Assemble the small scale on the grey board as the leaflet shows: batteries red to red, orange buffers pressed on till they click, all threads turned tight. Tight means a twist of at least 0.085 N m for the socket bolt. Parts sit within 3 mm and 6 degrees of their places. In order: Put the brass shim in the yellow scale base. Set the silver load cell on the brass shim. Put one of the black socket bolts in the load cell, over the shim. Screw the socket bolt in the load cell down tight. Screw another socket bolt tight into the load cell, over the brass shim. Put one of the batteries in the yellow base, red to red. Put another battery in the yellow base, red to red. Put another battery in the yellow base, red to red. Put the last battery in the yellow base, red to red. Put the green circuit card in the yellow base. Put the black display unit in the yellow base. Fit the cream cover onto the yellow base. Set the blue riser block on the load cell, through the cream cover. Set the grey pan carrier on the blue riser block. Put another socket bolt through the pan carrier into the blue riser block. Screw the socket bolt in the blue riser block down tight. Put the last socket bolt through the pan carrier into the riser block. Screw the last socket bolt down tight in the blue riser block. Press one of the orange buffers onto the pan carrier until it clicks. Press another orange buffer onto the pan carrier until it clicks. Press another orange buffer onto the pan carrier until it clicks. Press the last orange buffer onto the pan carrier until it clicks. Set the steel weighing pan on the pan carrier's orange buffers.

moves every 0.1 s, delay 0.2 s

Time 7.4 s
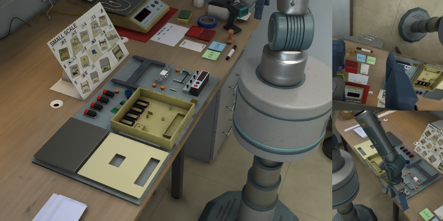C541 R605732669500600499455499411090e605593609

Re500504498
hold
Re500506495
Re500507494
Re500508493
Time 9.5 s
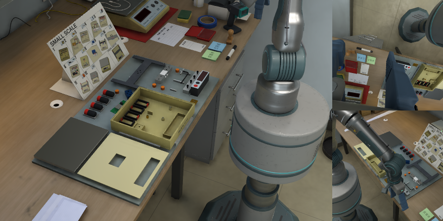C541 R605731669500600499455499411090e605616588

Re500518492
Re500518492
R501499498e500518493
Re500518493
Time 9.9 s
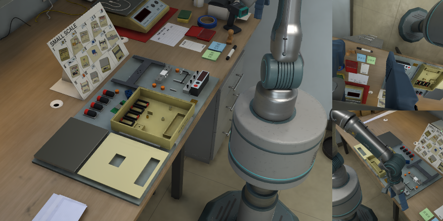C541 R605731669500600499455499411090e605623584

Re500519493
Re500520494
Re500520494
R500499498e500520494
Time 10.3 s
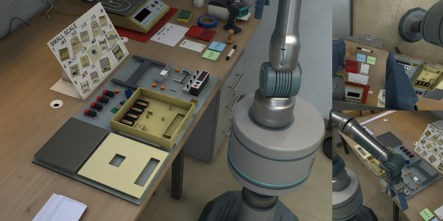C541 R605731669500600499455499411090e605631581

Re500520495
Re500520496
Re500520496
Re500518497
